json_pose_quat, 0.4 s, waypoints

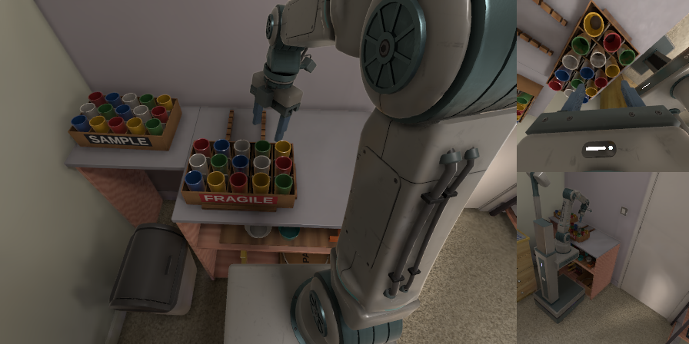R 447 127 242, -13 15 -98, -73 -68 0, 67. Base. Head 0 54. Camera -4 150 685, 58 0 -81, 0 -100 0
{"arm": {"position": [0.447, 0.127, 0.242], "rotation": [0.042, -0.911, 0.399, 0.092], "gripper": 0.067}, "base": [0.000, 0.000, 0.000], "head": [0.000, 0.950]}

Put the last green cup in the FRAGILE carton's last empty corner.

{"done": true}
